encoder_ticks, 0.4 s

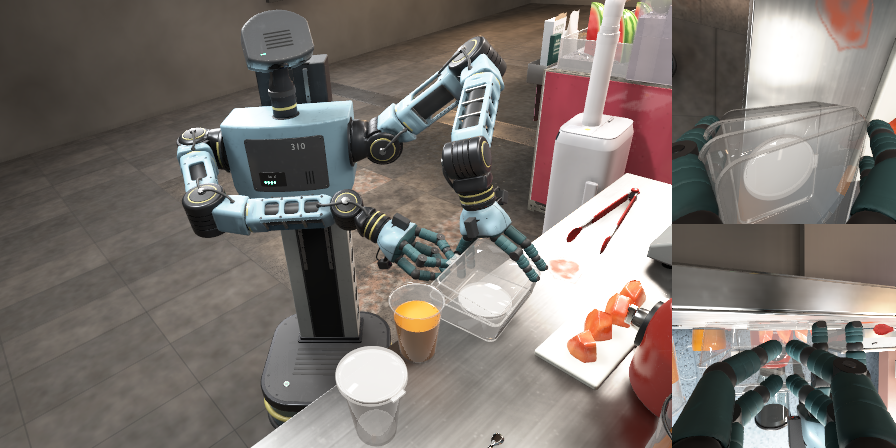R joints 82 -16 -89 75 26 -36 -29, 451 353 953, 47 83 -31, -87 50 0, 2, tips 19 -9 131, 19 9 131, -19 9 131, -19 -9 131. L joints -6 130 0 109 -71 66 76, 448 448 941, 19 25 -95, 55 77 31, 112, tips 19 79 124, 19 -65 130, -19 -65 131, -19 79 124. Torso joints 568. Camera 1189 284 1510, -84 -14 -52, -10 99 -10
2982,1869,1033,2905,2341,1642,1718,2,19,-9,131,19,9,131,-19,9,131,-19,-9,131,1983,3532,2043,3289,1236,2800,2912,112,19,79,124,19,-65,130,-19,-65,131,-19,79,124,568

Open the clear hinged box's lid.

2997,1868,1040,2903,2360,1641,1709,2,19,-9,131,19,9,131,-19,9,131,-19,-10,132,1980,3527,2046,3285,1247,2807,2900,112,19,53,134,19,-44,135,-19,-44,136,-19,47,136,568
